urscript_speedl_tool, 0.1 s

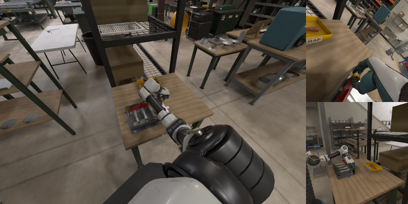R 69 610 600, 0 100 0, 81 -1 58, 18, tips 15 31 124, 25 62 126, 6 65 125, -10 40 61, -21 40 55. Base. Head -42 47. Camera 682, 0 73 68, 100 0 0

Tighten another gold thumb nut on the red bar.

speedl(in_tool([0.000, 0.000, 0.000, 0.00, 0.00, 0.61]), a=5)
rq_move(248)
set_thumb([0.000, 0.000, 0.000])
set_index([0.000, 0.000, 0.000])
set_middle([0.000, 0.000, 0.000])
set_ring([0.000, 0.010, -0.009])
set_little([-0.006, -0.002, -0.015])
set_base([0.000, 0.000, 0.00])
set_head([0.00, 0.00])
